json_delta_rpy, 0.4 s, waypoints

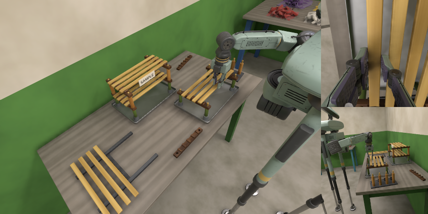R 544 -67 902, 0 0 -100, 99 15 0, 21. Base. Camera 99 607 1552, 58 -36 -73, -61 -78 -10

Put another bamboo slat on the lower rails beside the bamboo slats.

{"arm": {"position": {"x": 0.5, "y": 0.0, "z": -14.0}, "rotation": {"roll": 0.0, "pitch": -0.1, "yaw": 0.0}, "grip": 0.00}, "base": {"forward": -0.2, "left": -0.1, "turn_left": 0.0}}
